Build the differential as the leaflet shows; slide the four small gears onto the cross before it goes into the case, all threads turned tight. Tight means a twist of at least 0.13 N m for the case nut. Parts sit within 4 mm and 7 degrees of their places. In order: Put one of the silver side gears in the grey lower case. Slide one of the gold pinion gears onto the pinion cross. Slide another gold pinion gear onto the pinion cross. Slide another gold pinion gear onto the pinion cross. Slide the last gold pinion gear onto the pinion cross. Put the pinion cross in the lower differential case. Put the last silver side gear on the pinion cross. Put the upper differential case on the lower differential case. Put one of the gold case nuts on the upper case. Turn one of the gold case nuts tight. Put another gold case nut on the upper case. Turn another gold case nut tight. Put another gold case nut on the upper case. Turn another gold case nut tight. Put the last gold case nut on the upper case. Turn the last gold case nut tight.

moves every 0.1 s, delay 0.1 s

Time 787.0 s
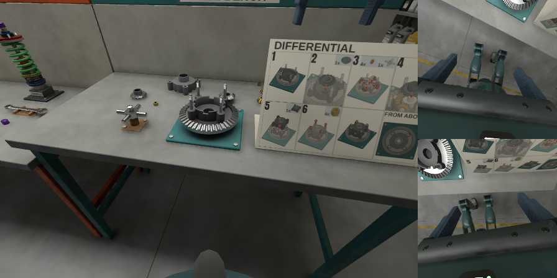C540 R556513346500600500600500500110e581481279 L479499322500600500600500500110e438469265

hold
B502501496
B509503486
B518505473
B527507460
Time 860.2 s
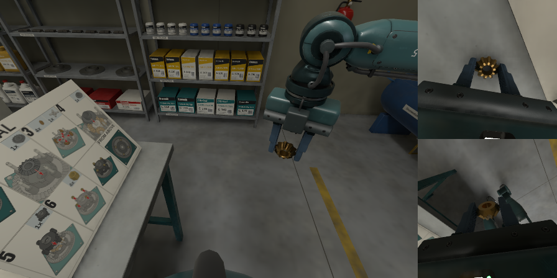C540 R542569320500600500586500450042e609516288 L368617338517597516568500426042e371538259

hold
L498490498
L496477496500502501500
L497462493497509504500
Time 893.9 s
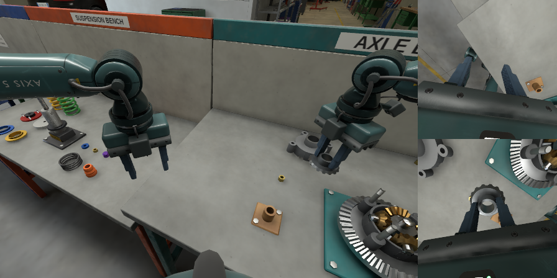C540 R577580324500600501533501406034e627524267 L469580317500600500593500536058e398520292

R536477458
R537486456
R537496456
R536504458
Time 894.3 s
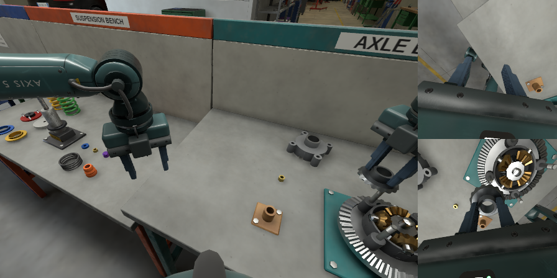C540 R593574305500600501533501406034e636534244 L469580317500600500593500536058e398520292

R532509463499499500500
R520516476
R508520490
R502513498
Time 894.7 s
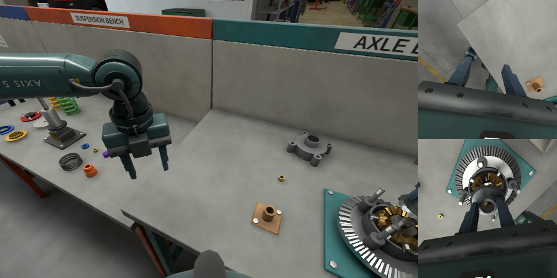C540 R602581294500600500534500406034e636544230 L469579317500600500593500536058e398520292

R500504500
hold
hold
R500502500
R501506500
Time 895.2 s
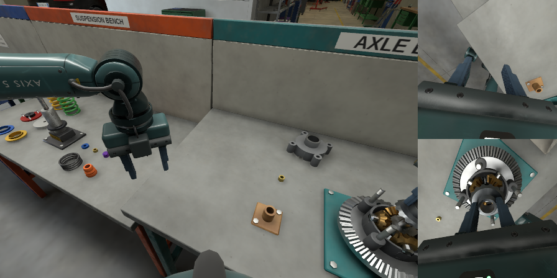C540 R602582294500600500534500406034e636544229 L469580317500600500593500536058e398520292

R501508500
R500508500
R500508500
R500509500
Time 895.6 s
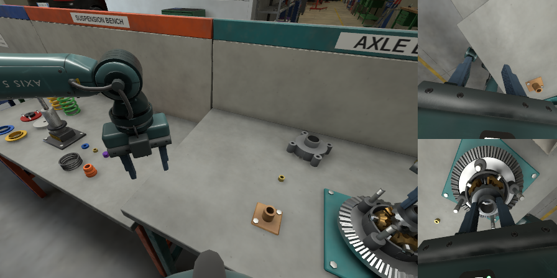C540 R603586294500600500534500406034e636545228 L469580317500600500593500536058e398520292

R500509500
R500507500e499505500
R500503500
hold
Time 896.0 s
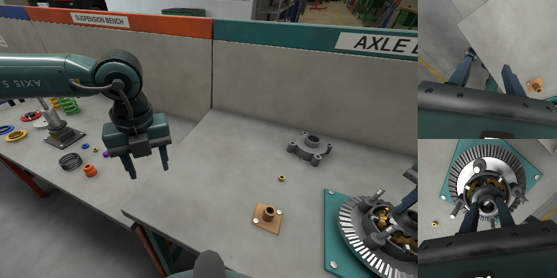C540 R603589294500600500534500406034e636546228 L469579317500600500593500536058e398520292

hold
R500501500500500500512
hold
hold
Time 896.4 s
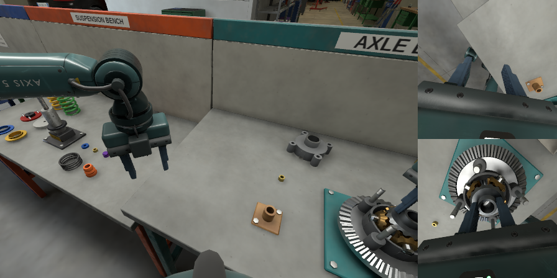C540 R603589294500600500534500406043e636546228 L469579317500600500593500536058e398520292

hold
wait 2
R500491500
R500482501
R499475507
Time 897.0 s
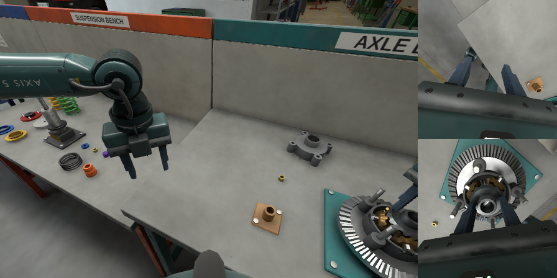C540 R603587294500600500534500406046e636545229 L469579317500600500593500536058e398520292

R498472515500500500520
R497480530500499500500
R495491546500498500500
R494500554500498500500
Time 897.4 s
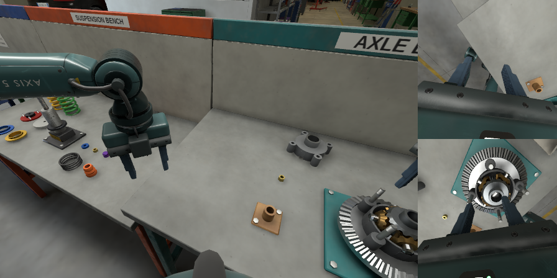C540 R602577304500600500535500406062e636536243 L469579317500600500593500536058e398520292

R494505556500498500500e488471547
R494510557500498500500e484476548
R494513557501498500500e481485547
R494517556501497500500e478490545
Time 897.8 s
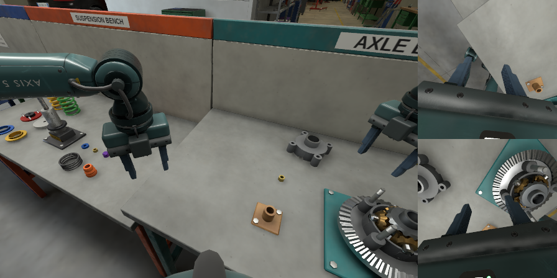C540 R599580329500600499538499407066e629526264 L469579317500600500593500536058e398520292

R495517556
R495518556501498499500
R494518555501497500500
R494517554
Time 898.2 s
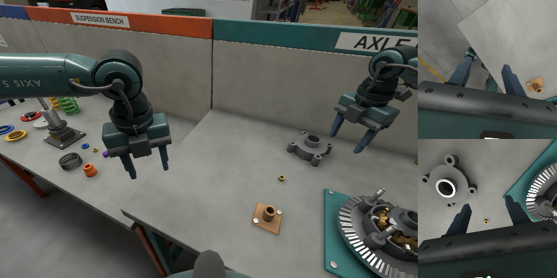C540 R596588353500600499541499409066e615526285 L469579317500600500593500536058e398520292

R495516551501498499500
R497520538
R499524521501499500500
R501518509
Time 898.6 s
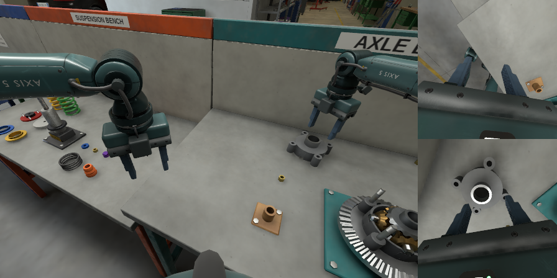C540 R594594371500600499543499410066e602531297 L469579317500600500593500536058e398520292

hold
hold
hold
R500511500
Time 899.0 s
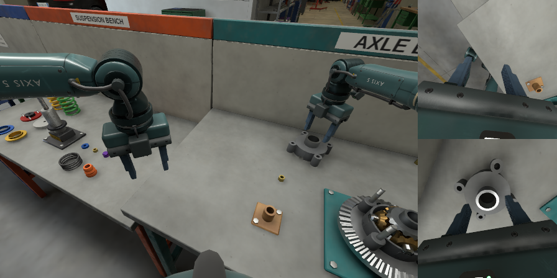C540 R594599373500600500544500410066e600534299 L469579317500600500593500536058e398520292

R499521500
R500523500
R500518500
R500510500
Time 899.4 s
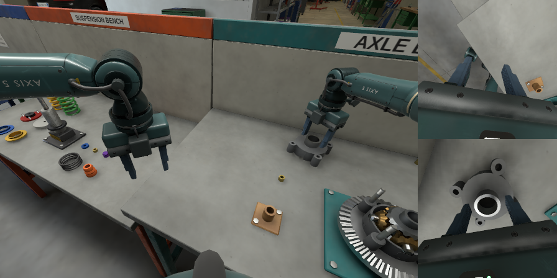C540 R594607373500600500544500410066e599538300 L469579317500600500593500536058e398520292

R500503500
hold
R500500500500500499460
R500500500500500499460
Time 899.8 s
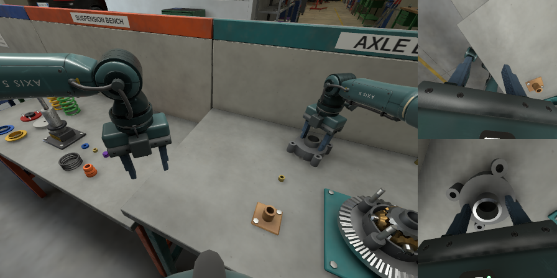C540 R594609373500600500544500410066e599539300 L469579317500600500593500536058e398520292

R500500500500499500460
R500499500500500500460
R500500500500500500460
R500500500500500500490
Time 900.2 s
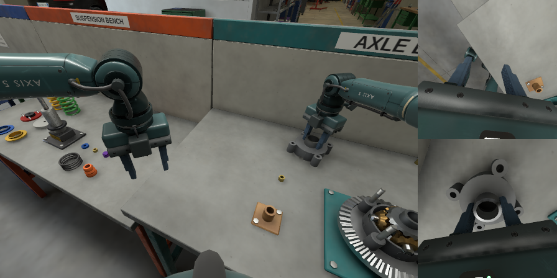C540 R594609373500600500544500410046e599539300 L469579317500600500593500536058e398520292

R500500500500500500490
R500500500500500500490
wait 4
R500494500
R500487500
R500477498
R500467495501499500500
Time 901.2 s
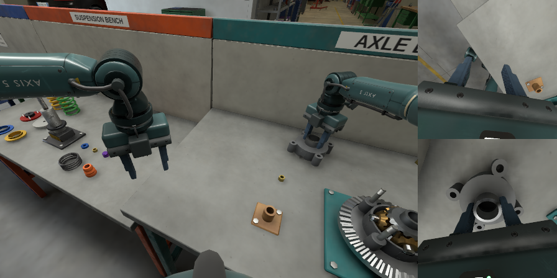C540 R594605372501600499544499410046e600537299 L469579317500600500593500536058e398520292

R501460484501498500500
R502462473501496500500
R503465466500495501500
R504467464500495501500
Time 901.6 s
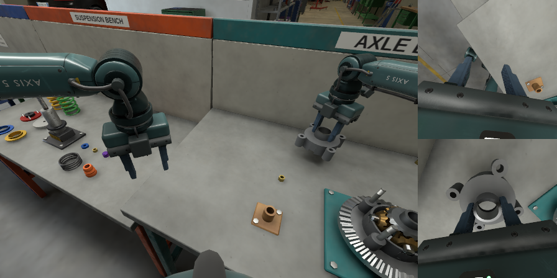C540 R595592363500600500549500413046e611529289 L469579317500600500593500536058e398520292

R503467465500495500500
R503467465500495500500
R503467465500495500500
R503468464500495500500
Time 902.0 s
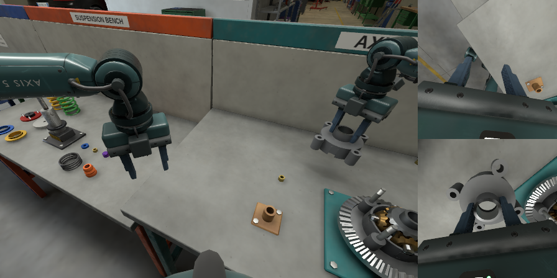C540 R597579347501600501556500417046e622525276 L469579317500600500593500536058e398520292

R503471462500495500500
R503474461500495500500
R503478460500494501500
R503483459499494501500
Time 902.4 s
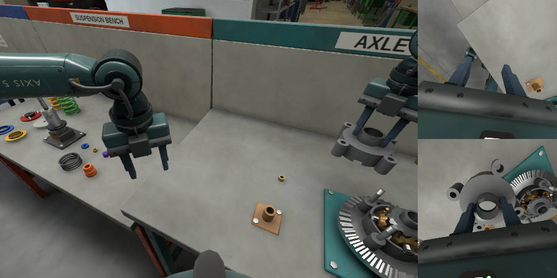C540 R599570330500600501562500422046e629526262 L469579317500600500593500536058e398520292

R504488457499494500500
R504492456500493500500
R504494454500493500500
R504495455500494500500
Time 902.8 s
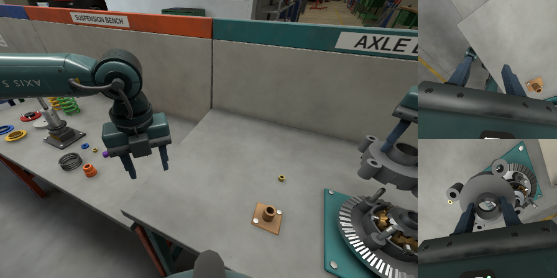C540 R601567311500600501570500428046e635532247 L469579317500600500593500536058e398520292

R504495456500494500500
R504497459499494500500
R503502473499496500500
R501507487
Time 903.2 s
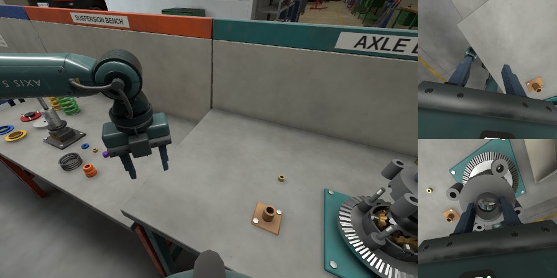C540 R603568295500600501575500434046e636541234 L469579317500600500593500536058e398520292

R499505497500499500500
hold
hold
hold
hold
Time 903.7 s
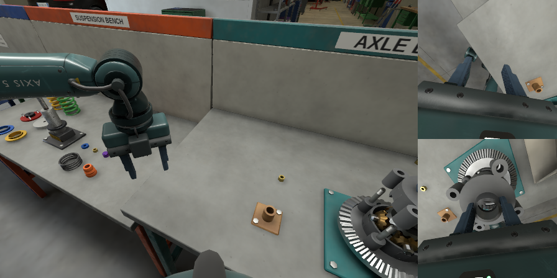C540 R602571294500600501576500435046e636542232 L469579317500600500593500536058e398520292

R499499499
R499504499
R499508500
R499510500
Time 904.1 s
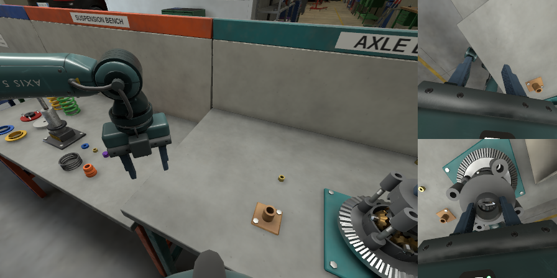C540 R602574294500600501576500435046e636542231 L469579317500600500593500536058e398520292

R499513500
R499514500
R499514499
R499513499e499506496
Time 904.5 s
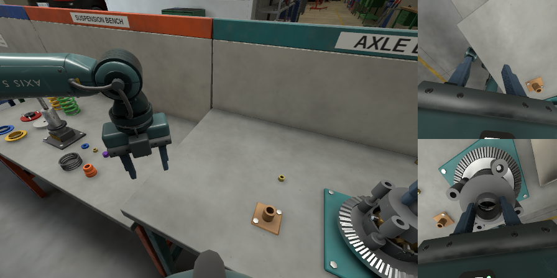C540 R602582294501600501576500435046e636543229 L469579317500600500593500536058e398520292

R499511499
R500507500
hold
R499497500
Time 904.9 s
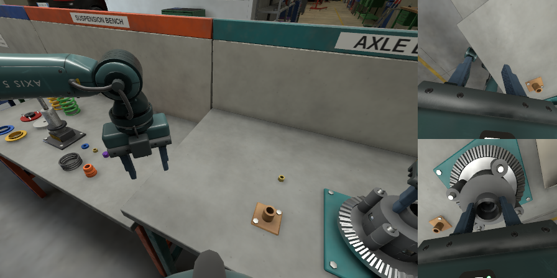C540 R602587294501600501576500435046e636545228 L469580317500600500593500536058e398520292

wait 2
R499501500500500501514
hold
R500501499
hold
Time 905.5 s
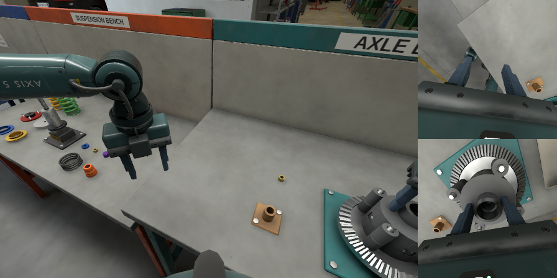C540 R602587294500600501576500435060e636545228 L469580317500600500593500536058e398520292

hold
hold
R500493500
R500484501
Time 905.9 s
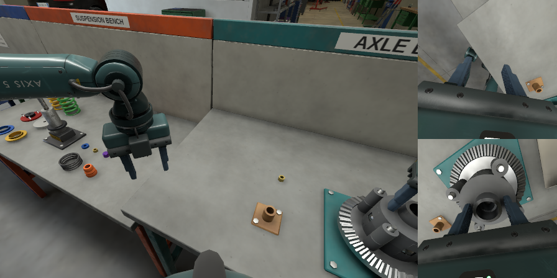C540 R602586294500600501576501435060e636545228 L469580317500600500593500536058e398520292

R498475503500499499500
R494471506499498500472
R484478516499496500500
R475491527500493500500
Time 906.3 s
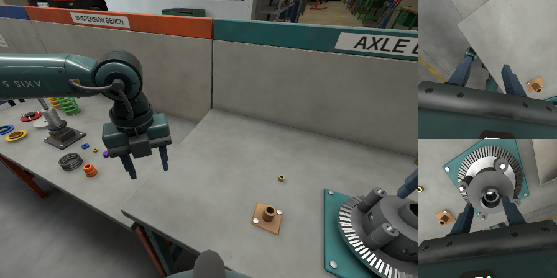C540 R599575298500600500578500437046e637540236 L469580317500600500593500536058e398520292

R469502535500491500500
R466508538500491500500
R466515537500491500500e486479547
R467521536500491500500e483482545
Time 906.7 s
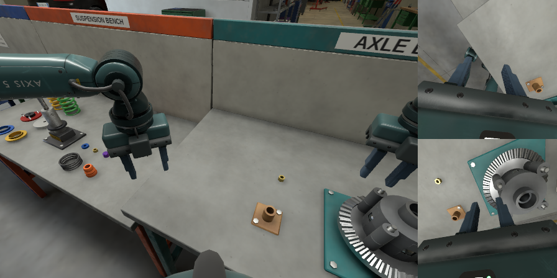C540 R584579314500600500586499449032e632529257 L469580317500600500593500536058e398520292

R470527534500491500500
R472532532501491501500
R472534532501492501500
R472535532501492500500
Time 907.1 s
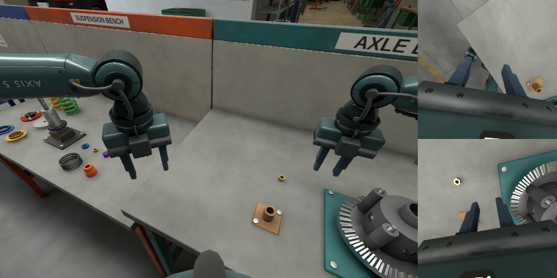C540 R571592328500600499592500460032e623527276 L469580317500600500593500536058e398520292

R472536532501492500500
R474535529500493500500e471508534
R482533521500495500500
R492528511501497500500
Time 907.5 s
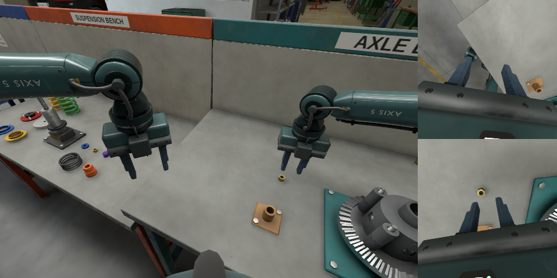C540 R560607340500600499595499470032e611531290 L469579317500600500593500536058e398519292

R499517504
hold
hold
hold
hold
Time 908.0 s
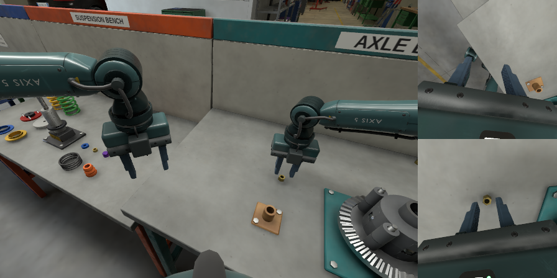C540 R559611341500600500596500471032e610533291 L469579317500600500593500536058e398519292

R500501500500506500500
R499503500500512500500
R499506499500521500500
R500508499500527500500
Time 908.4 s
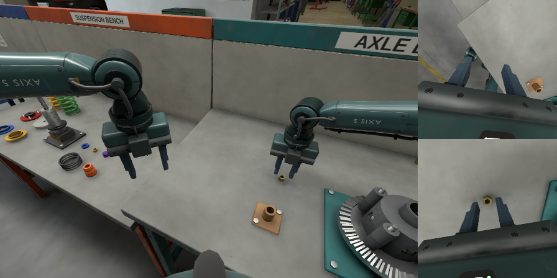C540 R559612341500600500589500454032e610533292 L469579317500600500593500536058e398520292

R500511500501520500500
R500512500501509501468
R500508499500503501500
R500503500
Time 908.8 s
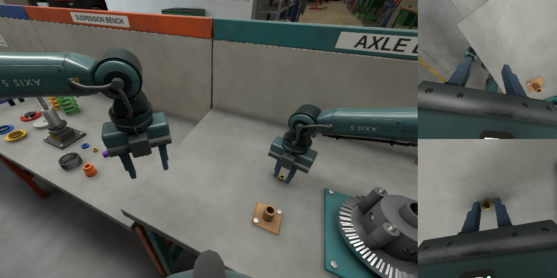C540 R559617341500600500578500438023e610535292 L469579317500600500593500536058e398520292

hold
hold
hold
R500489500
R502478498500499500500
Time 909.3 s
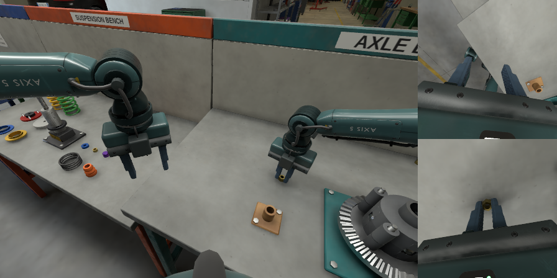C540 R559617341500600500578500437016e610535292 L469579317500600500593500536058e398520292

R512470490500494500500
R522465482500488500500e521482476
R528464476500484500500e526485468
R531465473499482499500
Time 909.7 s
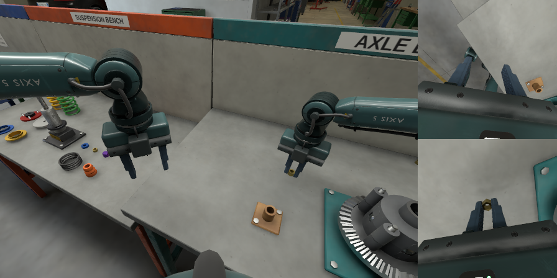C540 R564604337499600501584501445016e616530285 L469579317500600500593500536058e398520292

R533465472499482499500
R534464472499481500500
R534465472499481500500
R535468471499481500500
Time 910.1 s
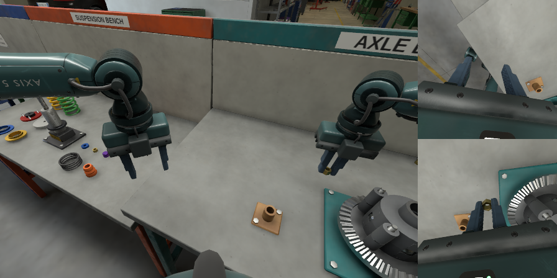C540 R580587323499600501597501474016e630528263 L469579317500600500593500536058e398520292

R536475470499480500500
R536484470499479499500
R525501479500486499500
R512514490500494500500
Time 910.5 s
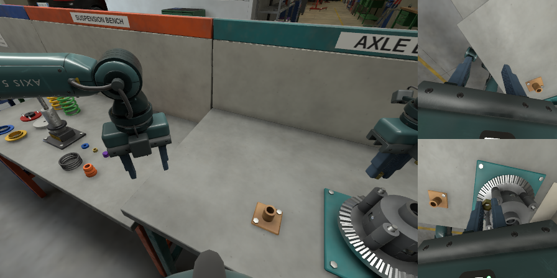C540 R594577312499600500600501500016e635533249 L469579317500600500593500536058e398520292

R504512497499498500500
hold
R500501500
hold
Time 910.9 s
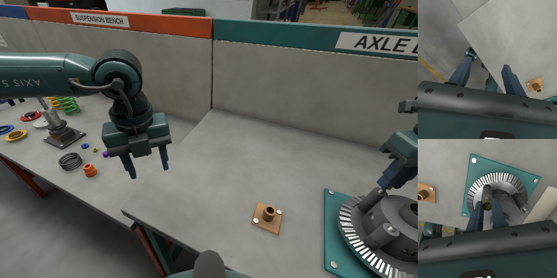C540 R597581309500600500600500506016e636536245 L469579317500600500593500536058e398520292

hold
hold
R500501500
R499503500
R499504500
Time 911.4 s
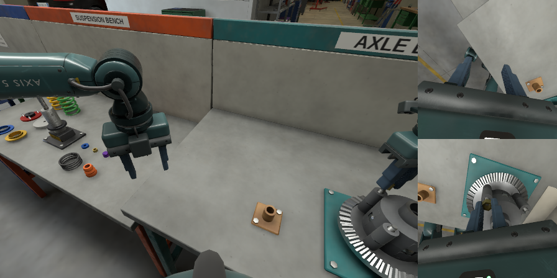C540 R597582309499600500600501506016e636536245 L469579317500600500593500536058e398520292

R499505501
R500506501
R500507500
hold
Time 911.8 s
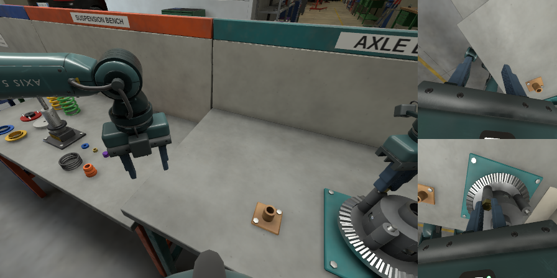C540 R597585309500600500600500506016e636536245 L469579317500600500593500536058e398520292

hold
R500502501500524500500
R500502501500548500500
R500502501500557500500
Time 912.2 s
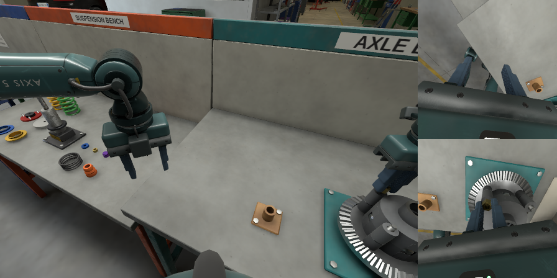C540 R597585309500600500596500471016e636536245 L469579317500600500593500536058e398520293

R500502501500558500500
R500502501500557500500e499498500
R500502501500558500500
R499502501500557500500
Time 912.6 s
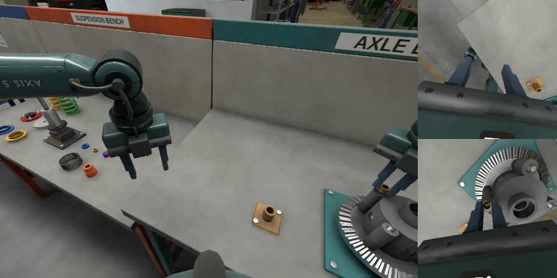C540 R597585309500600500540500408016e636536245 L469580317500600500593500536058e398520293

R499502501500558500500
R500502501500558500500
R500502501500558500500
R500502501500558500500
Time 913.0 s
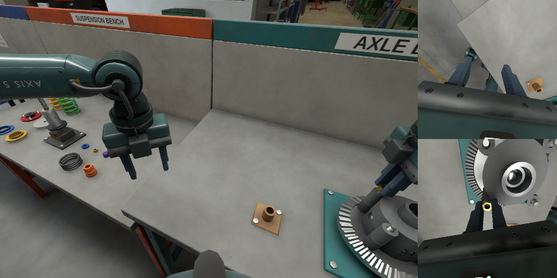C540 R597585309500600500455500411016e636537245 L469580317500600500593500536058e398520293

R500502501500558500500e500497500 Le500501500
R500502501500558500500
R500502501500558500500
R500502501500558500500
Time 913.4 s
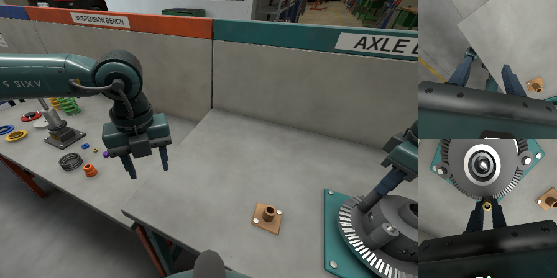C540 R597585309500600500406500467016e636536245 L469580317500600500593500536058e398520293

R500502501500557500500
R500502501500557500500
R500502501500559500500
R500502501500558500500
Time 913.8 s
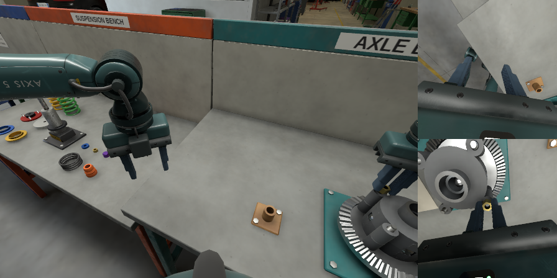C540 R597585309500600500420500560016e636536245 L469580317500600500593500536058e398520293

R500502501500558500500
R500502501500558500500e499497499
R500502501500557500500
R500502501500558500500
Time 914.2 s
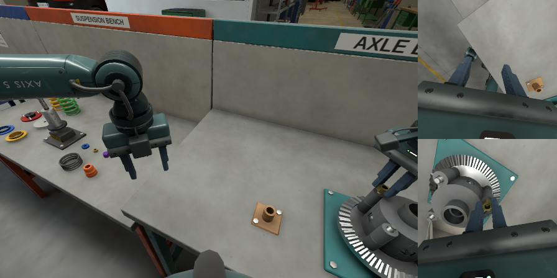C540 R597586309500600500494500600016e636536245 L469580317500600500593500536058e398520293

R500502501500554500500
R500502501500534500500
R500502501500512500500
hold
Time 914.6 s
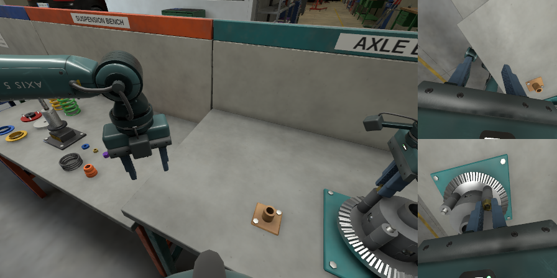C540 R597586309500600500544500590016e636536245 L469580317500600500593500536058e398520293

hold
R500502501500500500510
R500502501500500500508
hold
